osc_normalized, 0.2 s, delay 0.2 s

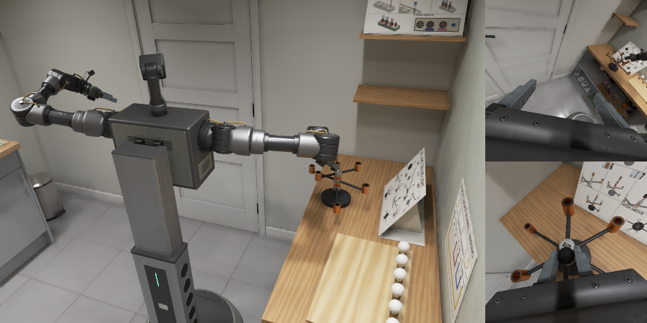R 516 -623 217, 52 -42 -74, -63 -78 0, 30. L 389 508 519, 59 -59 -56, -64 -76 13, 110. Base. Camera -1117 -815 1186, 80 33 -50, 35 -94 -5

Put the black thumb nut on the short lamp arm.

[0.077, -0.062, -0.005, 0.000, 0.000, 0.000, 0.60, 0.000, 0.000, 0.000, 0.000, 0.000, 0.000, -1.00, 0.000, 0.000, 0.000]
